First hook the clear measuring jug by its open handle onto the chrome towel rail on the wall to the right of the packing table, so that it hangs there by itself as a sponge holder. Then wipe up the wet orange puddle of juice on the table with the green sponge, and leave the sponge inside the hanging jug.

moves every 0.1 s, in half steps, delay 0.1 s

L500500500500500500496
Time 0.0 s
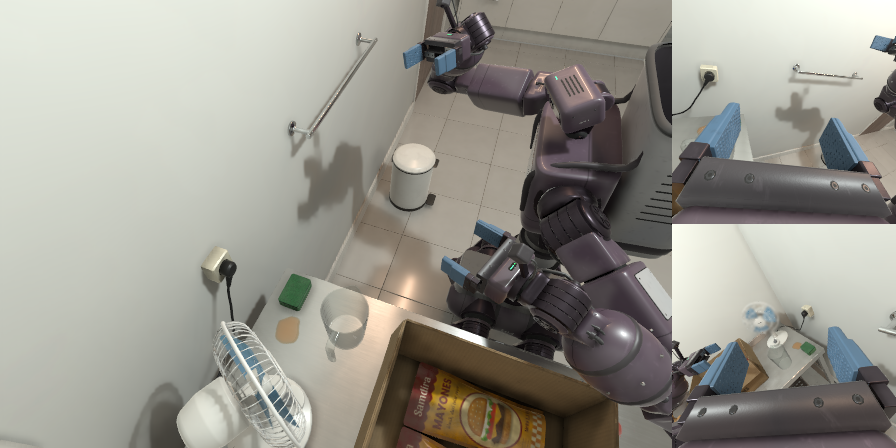C553 R542624449420507441445527579094e582685534 L549652342430507571571493570094e647693277

L487502503502500499500
L464506507502498496488e473478486
L435512513504496492500e444464479
L410514517507496489481e419458474
L399516519507496489500e401462478
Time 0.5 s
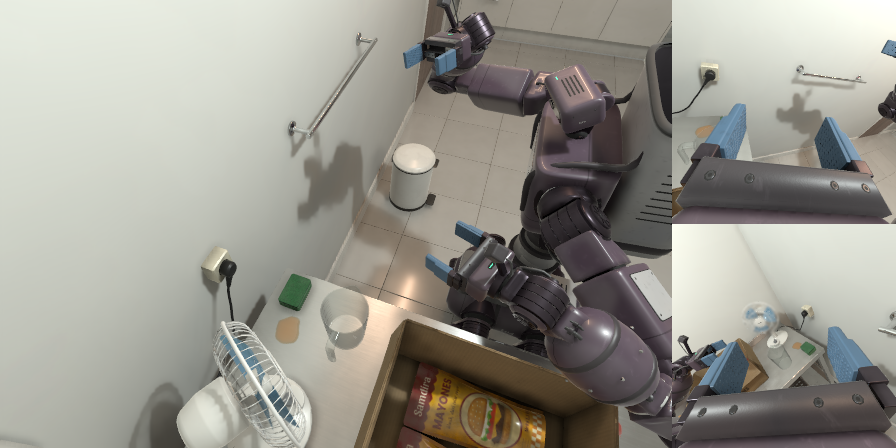C553 R542624449420507441445527579094e582685534 L538653344429509570569488571076e641689274

L396516519505494488492e401454484
L394516520505494488500e406442490
L396518522507494486492e407446497
L394518520507494486500e404450504
L394516520507494489493
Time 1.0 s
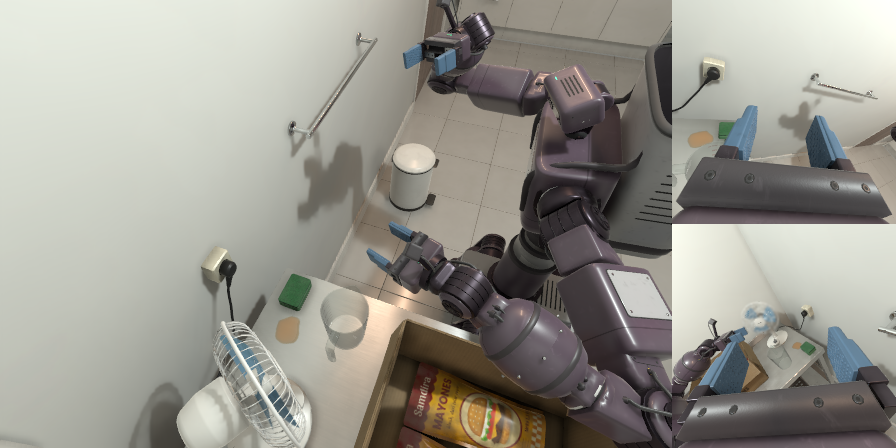C553 R542624449420507441445527579094e582685534 L510658350428513568564476573059e614676270

L396516519507494489500
L396518519505492488492
L393518519507492486500
L393518519507494486496
L409512516507494489500
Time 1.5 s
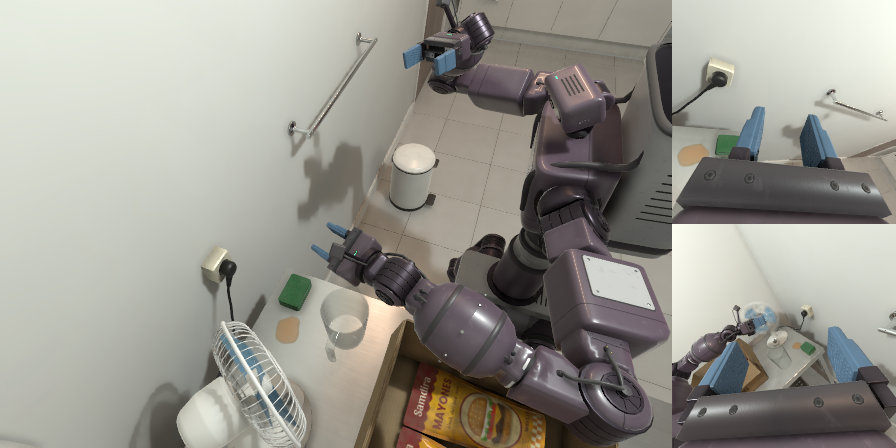C553 R542624449420507441445527579094e582685534 L481663355426517565557464574040e589661276

L429510512505496493500
L457506505502496496500
L482500500
hold
hold
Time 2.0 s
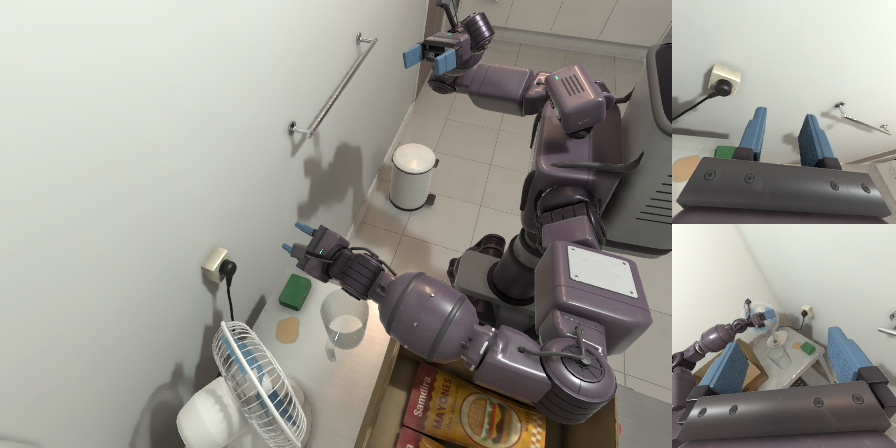C553 R542624449420507441445527579094e582685534 L468665358425520563553459575040e576654282

hold
hold
hold
L500500500503500500500
L498500501
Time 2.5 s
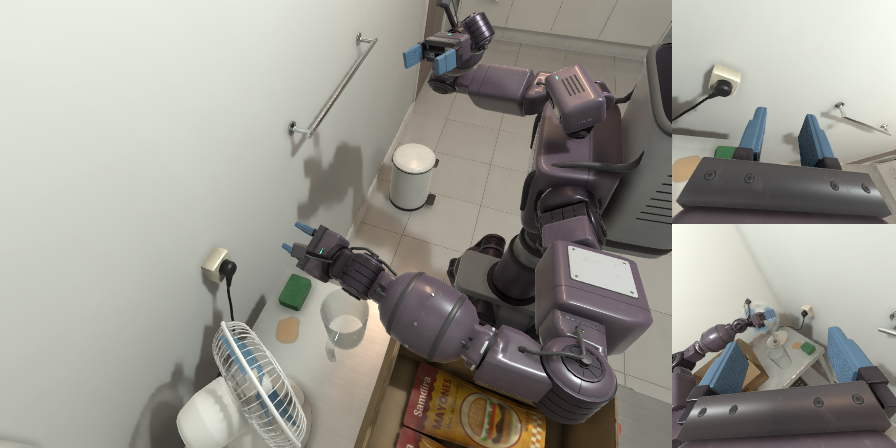C553 R542624449420507441445527579094e582685534 L468665358425519563553459575040e576653283

L498500501503500500500
L500500503504500502500
L498500504506500501500
L497500503506500501500
L497500503507498502500
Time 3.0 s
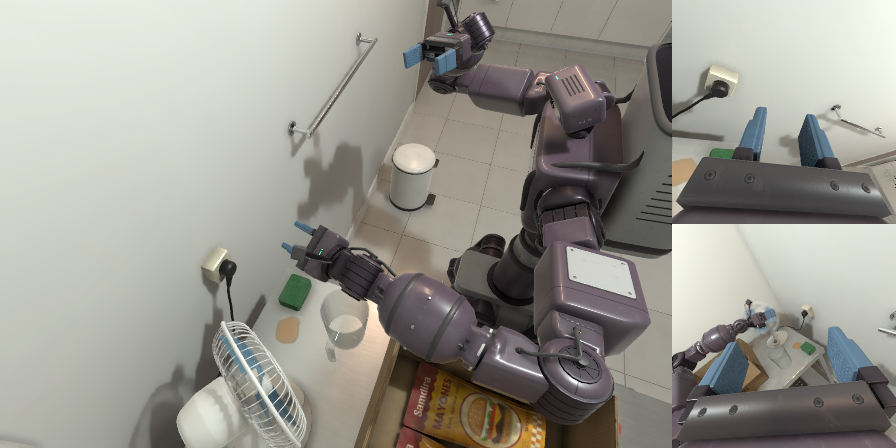C553 R542624449420507441445527579094e582685534 L468665358425516564553457573040e576655283

L498500504507498502500
L497500505508498501500
L495500504508498501500
L495500504510498502500
L494502505511496501500
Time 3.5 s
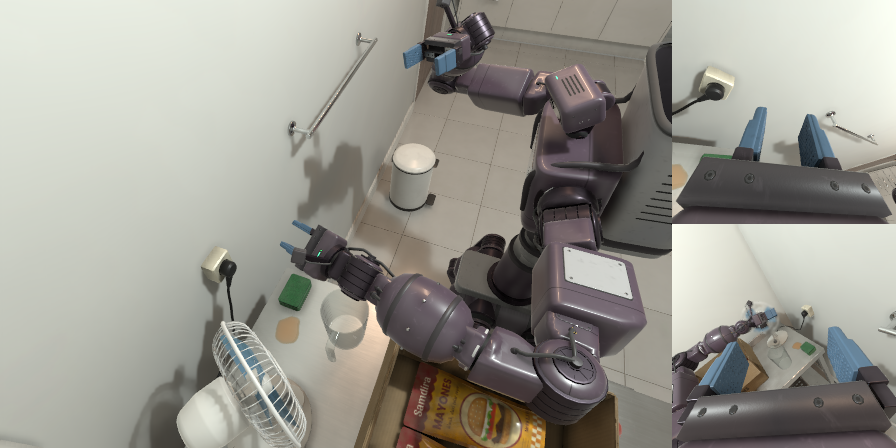C553 R542624449420507441445527579094e582685534 L467665359424511564552452570040e575656283

L494502505511496501500
L494502505511496501500
L494502505511496501500e490510503
L491504505510494499500e491510502
L490506503512492498500e490508503
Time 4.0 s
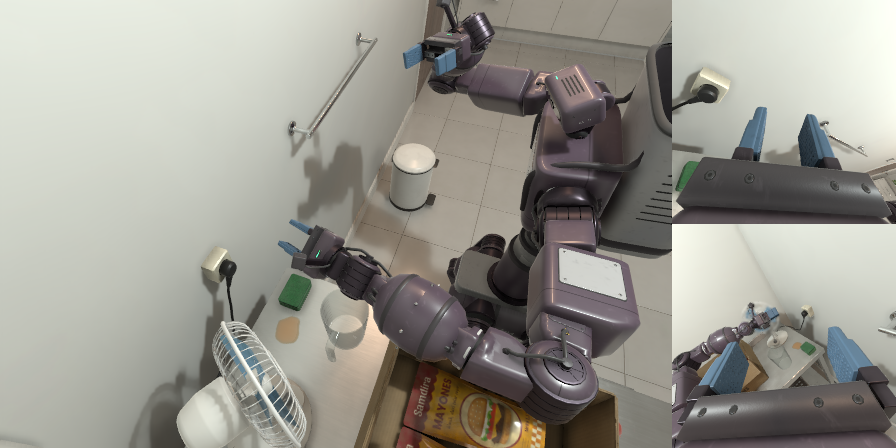C553 R542624449420507441445527579094e582685534 L465665361421503562550445567040e573658283

L490506503512492498500
L491506505512492498500
L490510503512492498500e488508505
L488512505512490498500e487516503
L488514505510490497500e488508505
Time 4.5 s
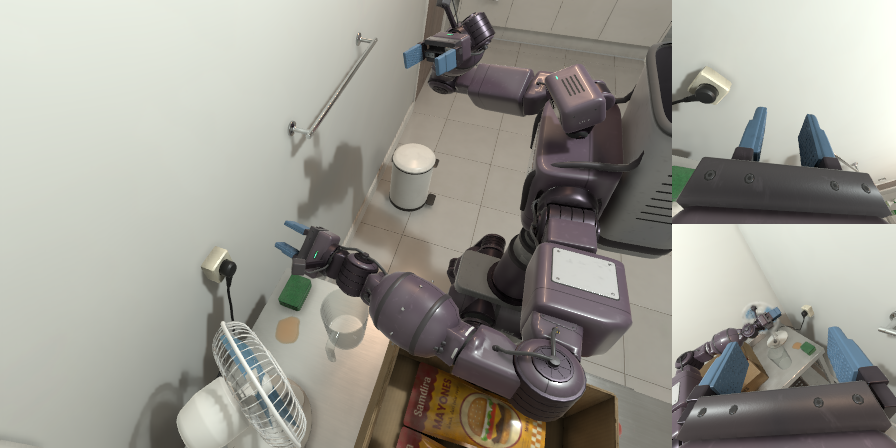C553 R542624449420507441445527579094e582685534 L462667362417498555544437564040e570660284

L488512505509488495500e485504507
L487518503508488494500
L487518506508488494500
L490524503506486492500
L488522505506486492500
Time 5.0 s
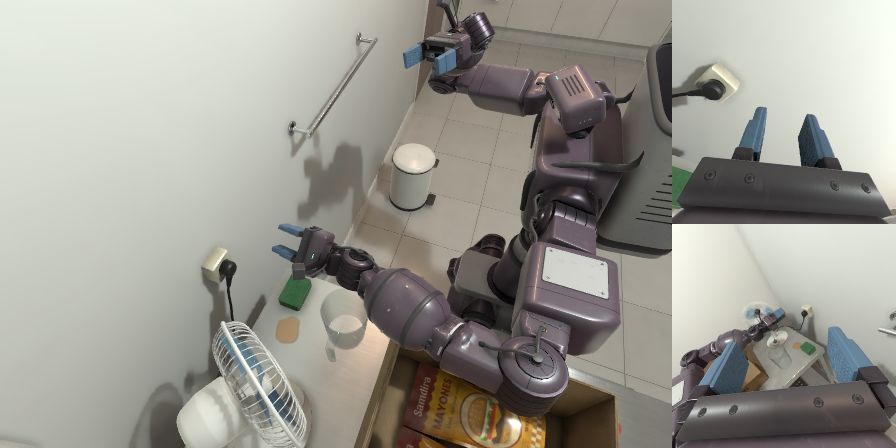C553 R542624449420507441445527579094e582685534 L459672364411498545533430563040e566662286

L488524505505486491500
L491528505504486489500e482496513
L493528504503486487500e483494511
L493530504500486487500e483494511
L495528504498486486500e485494510
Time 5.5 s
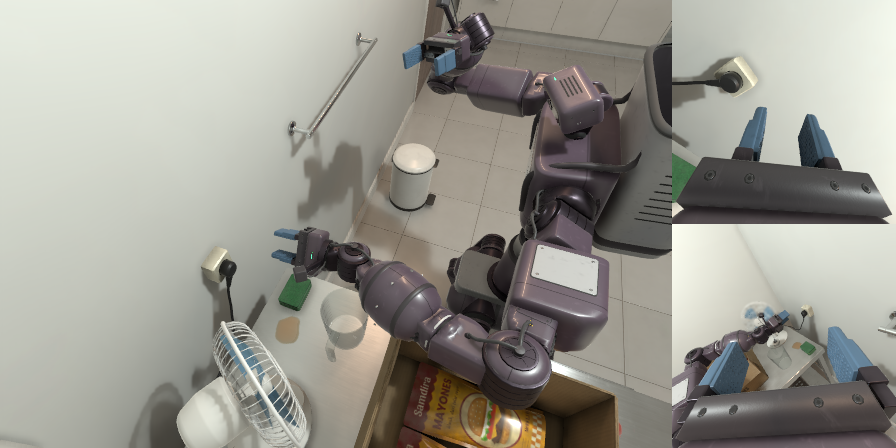C553 R542624449420507441445527579094e581685534 L456679365406506533518425563040e561662289

L498534504497486484500e482496513
L497536505496486483500e483496511
L501534504494486484500e483490514
L507532502494486484500e485490513
Re498502501 L506534501493486482500e485490513
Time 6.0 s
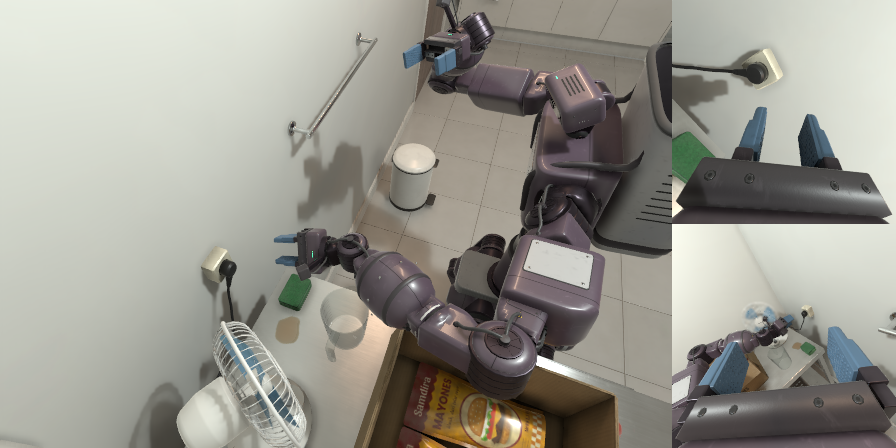C553 R542624448420507441445527579094e582685534 L456688366404521520498426567040e556661292

L506536501490488482500e486490514
Re499500498 L510534499489488481500e487488513
Re499498498 L514530498489488481500e487486513
L516530497486490480500e490484513
L517532496486490480500e490486513
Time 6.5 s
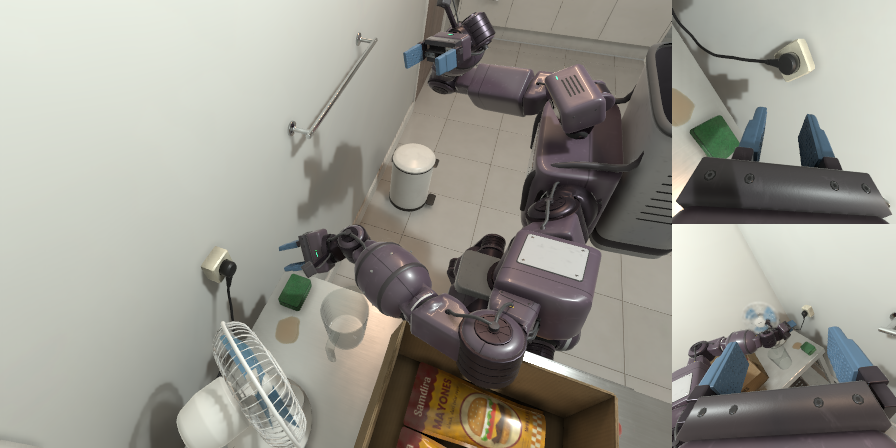C553 R542624449420507441445527579094e582685534 L458697366408538506478435572040e552658296

Re501500502 L519528495486490480500e489484512
L522526492486490480500e492484512
L521524491486490480500e493484511
L522522489485490479500e492486512
L525520490485492479500e495484509
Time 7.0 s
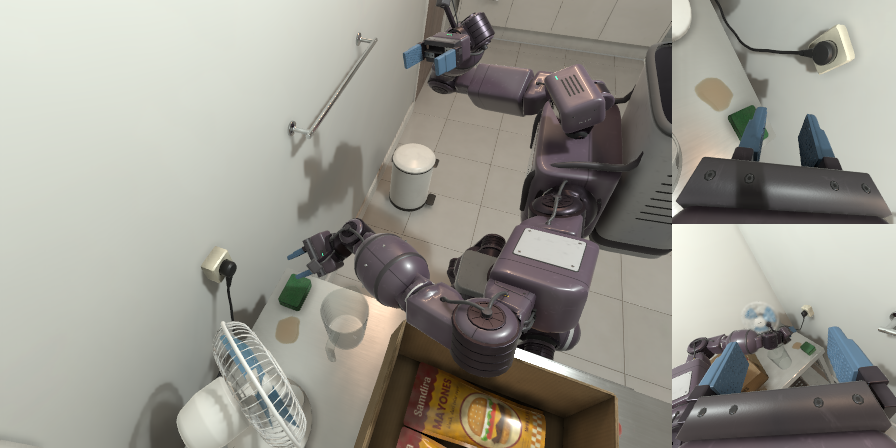C553 R542624449420507441445527579094e582685534 L464705364417555492460451577040e550653299

L527518488485492482500e496480508
L525516487485492482500e496482508
L525514487486494480500e498484507
L527514485487494482500e498482510
L527508485487494485500e499480508
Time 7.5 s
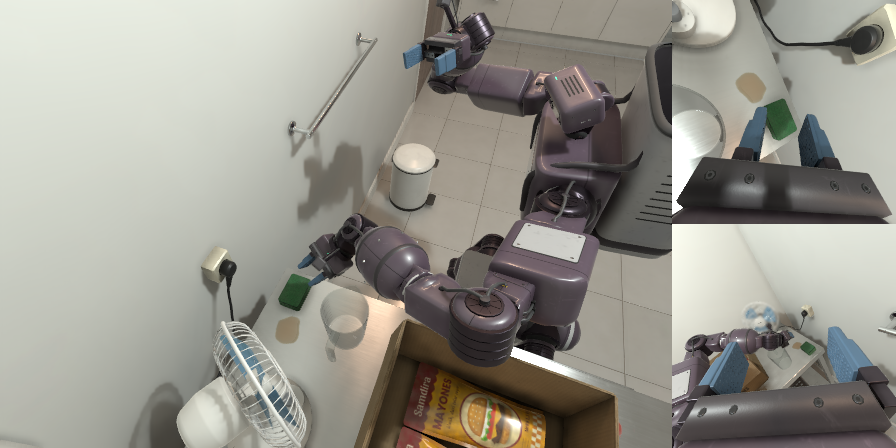C553 R542624449420507441445527579094e582685534 L471709360429566478448470580040e548649302

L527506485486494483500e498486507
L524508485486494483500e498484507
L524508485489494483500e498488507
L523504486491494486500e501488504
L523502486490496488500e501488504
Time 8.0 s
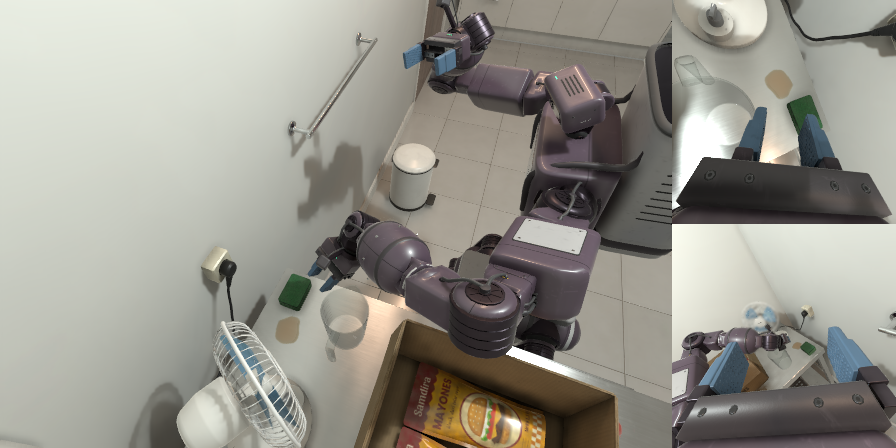C553 R542624449420507441445527579094e582685534 L478711356441573465440489579040e548644304

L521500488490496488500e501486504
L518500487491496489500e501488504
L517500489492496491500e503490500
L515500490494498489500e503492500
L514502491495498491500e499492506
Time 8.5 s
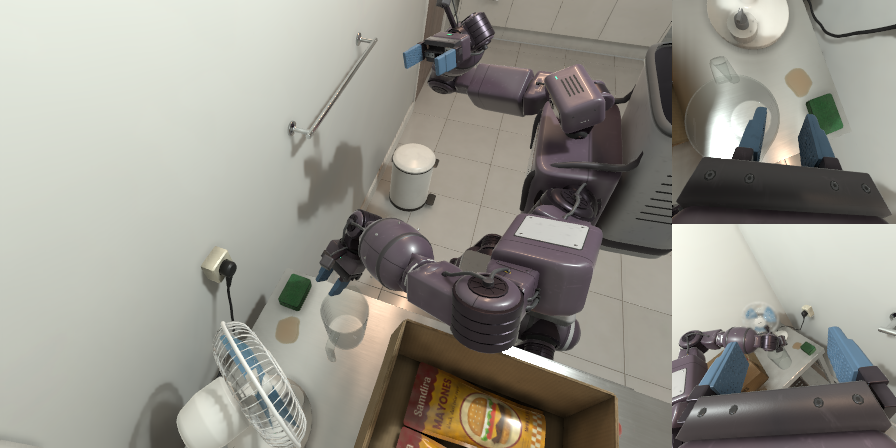C553 R542624449420507441445527579094e582685534 L484711353450576458437502578040e549641305

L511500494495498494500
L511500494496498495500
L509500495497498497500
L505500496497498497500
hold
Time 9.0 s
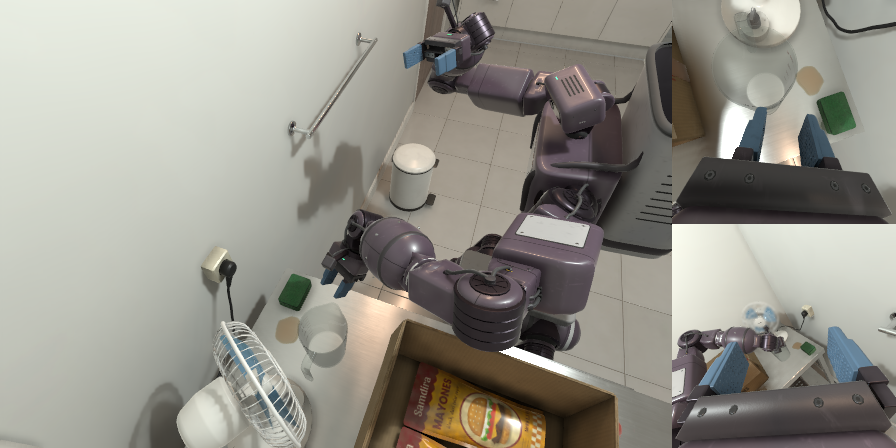C553 R542624449420507441445527579094e582685534 L486711351454576455436507577040e549640305

hold
L487498490500496500500
L471496477500492500500
L456494466500488500500
L444492458500484500500e491498510
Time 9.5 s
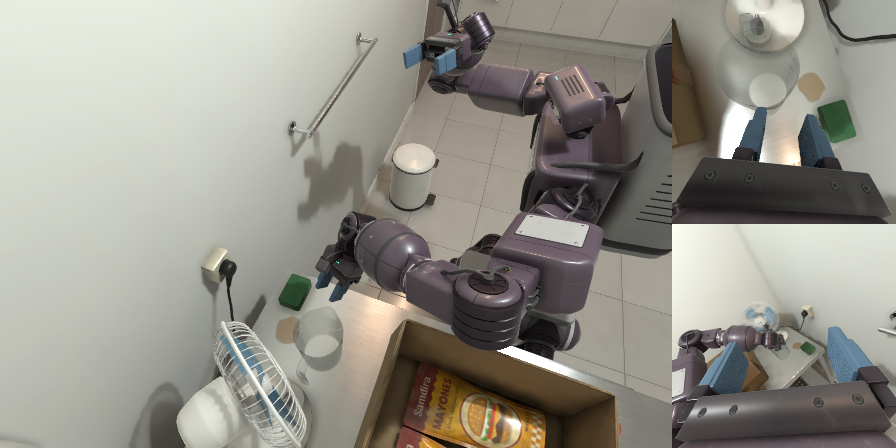C553 R542624449420507441445527579094e582685534 L480710347457576452432507573040e548641305

L440494456500482500500e486494517
L443498456500484500497
L456514463500488500497
L470530470500494500496
L481538480500498500500
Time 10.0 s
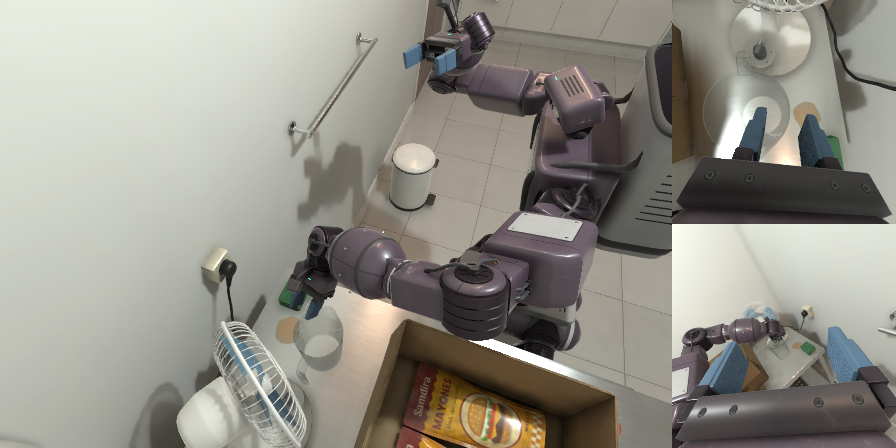C553 R542624449420507441445527579094e582685534 L468712337464577447423508564036e545641309

L488542489
L495540494
L497534497
L499524498
L500516500
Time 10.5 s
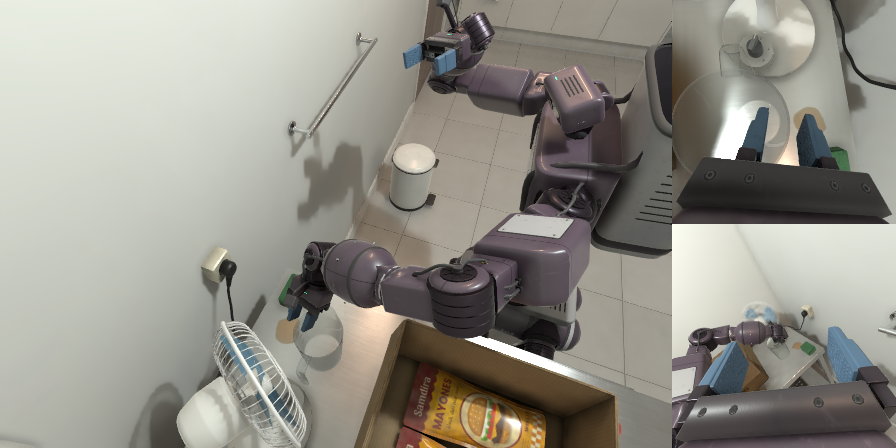C553 R542624449420507441445527579094e582685534 L465722334464577447423508563036e541644311

L501510502
hold
hold
hold
L502500499500500500464
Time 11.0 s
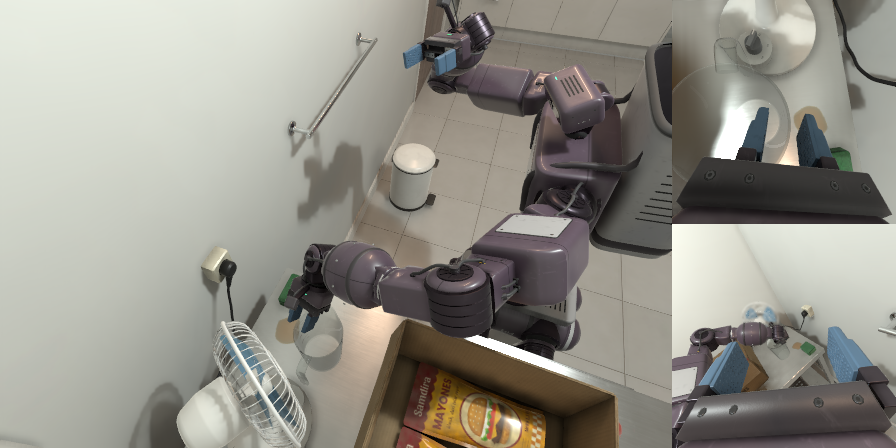C553 R542624449420507441445527579094e582685534 L465724335464577447423508563036e540645312

hold
hold
hold
hold
hold
